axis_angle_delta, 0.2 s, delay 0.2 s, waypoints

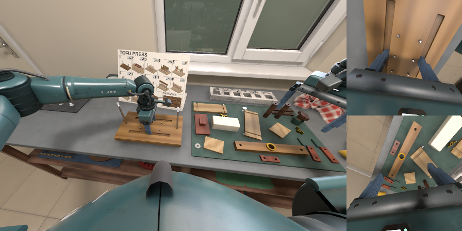R 329 -431 218, 0 1 -100, 85 52 1, 110. L 468 71 48, -1 1 -100, -98 19 1, 73. Base. Camera 110 -6 481, 69 -6 -72, -8 -100 0

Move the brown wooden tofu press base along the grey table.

right position: -0.1 0.0 0.0; rotation: 0.19 -0.20 0.96 0.9
left position: 0.0 0.0 -0.8; gripper: 6.3
base: 0.0 0.0 0.0
